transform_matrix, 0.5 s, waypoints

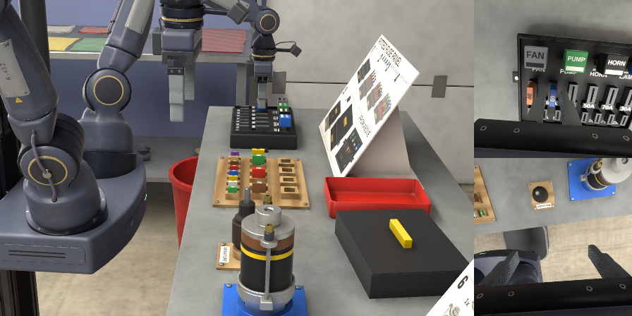R 325 -328 292, 0 0 -100, 0 -100 0, 110. L 428 425 76, 0 0 -100, 5 -100 0, 22. Base. Camera 477 -1353 596, -6 93 -36, 100 7 2
right matrix: 1.000 0.000 -0.002 0.325 0.000 -1.000 0.000 -0.328 -0.002 0.000 -1.000 0.292; gripper: 0.110
left matrix: 0.999 0.052 0.003 0.428 0.052 -0.999 0.003 0.425 0.003 -0.003 -1.000 0.076; gripper: 0.022
base: 0.000 0.000 0.000

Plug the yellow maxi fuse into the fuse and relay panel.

right matrix: 1.000 0.000 -0.002 0.325 0.000 -1.000 0.000 -0.328 -0.002 0.000 -1.000 0.291
left matrix: 0.999 0.051 0.000 0.429 0.051 -0.999 0.001 0.421 0.000 -0.001 -1.000 0.093
